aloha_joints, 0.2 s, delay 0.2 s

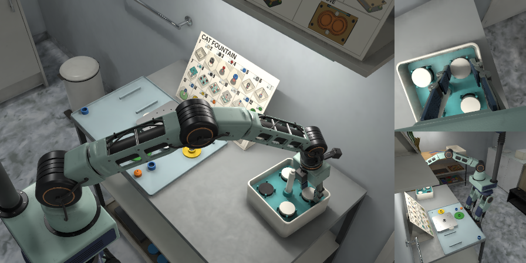R joints 31 65 2 55 4 47 -25, 668 -338 95, 24 -3 -97, -13 -99 0, 47. Torso joints 416. Base. Camera -137 -694 1205, 46 52 -72, 74 -67 -1
[0.541, 1.132, 0.040, 0.965, 0.078, 0.825, -0.443, 0.34, 0.416, 0.000, 0.000, 0.000]

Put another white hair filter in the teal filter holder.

[0.541, 1.134, 0.040, 0.959, 0.078, 0.828, -0.442, 0.45, 0.416, 0.000, 0.000, 0.000]
